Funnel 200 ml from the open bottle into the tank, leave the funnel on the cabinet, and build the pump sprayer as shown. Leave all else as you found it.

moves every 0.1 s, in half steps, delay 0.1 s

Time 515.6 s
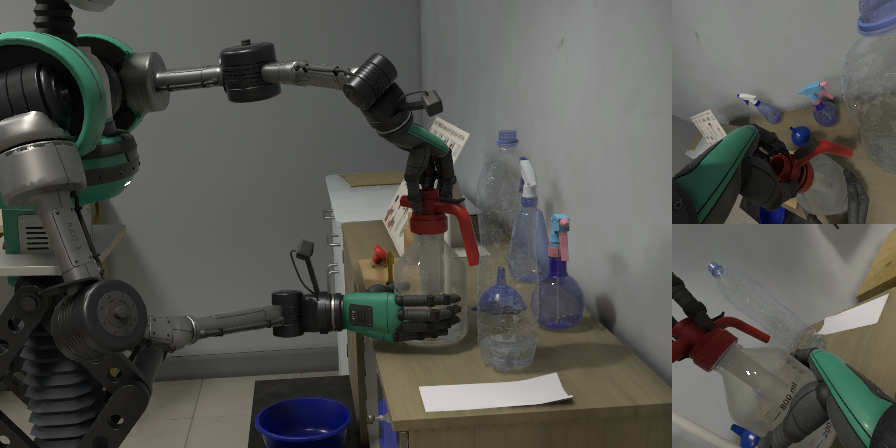C512 R531598578583500555555500417096t515486622i521610622m504609623r488609621l472606601e421583515 L533562578499600506423503437034t516477624i521429625m503427626r488435622l473412610e463511627

L494500498498566502500
L494500498498568502500t502462485
L494500500498568502500
L494500502500566500500
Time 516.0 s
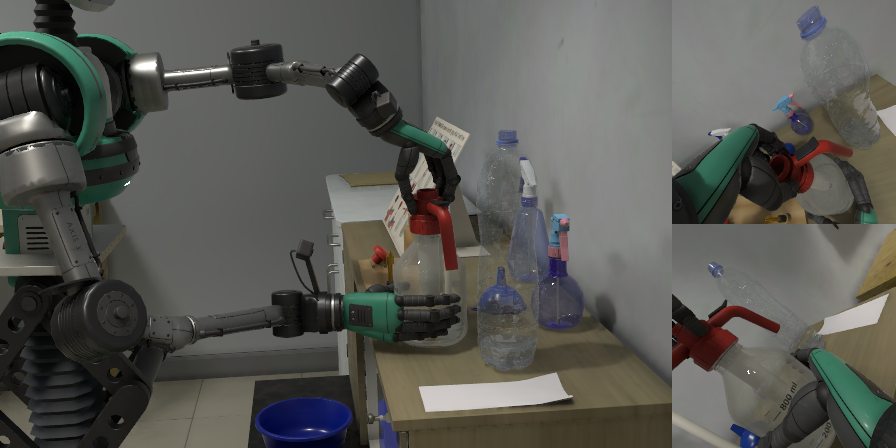C512 R531598578583500555555500417096t515486622i521610622m504609623r488609621l472606601e420583515 L532562578502600506402503480034t516477624i520429625m503427626r488435622l473412610e465511644

L496500502500566500500e496506560
L496500502498566502500
L496500502498566502500
L496500504498566502500e493510542
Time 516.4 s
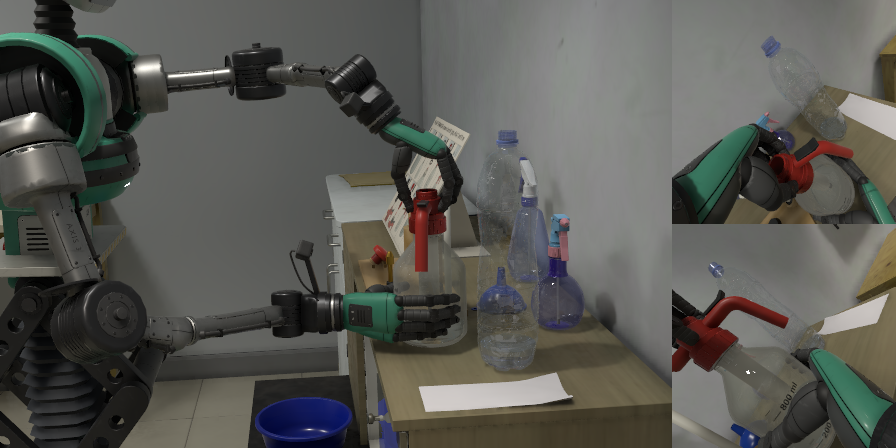C512 R531598578583500555555499417096t515486622i521610622m504609623r488609621l472606601e420584515 L532562578505600504404503526034t515477624i521429625m503427626r488435622l473412610e463512656

L496500504500566502500
L498498504500566502500
L498498504500566500500
L500498504500566500500
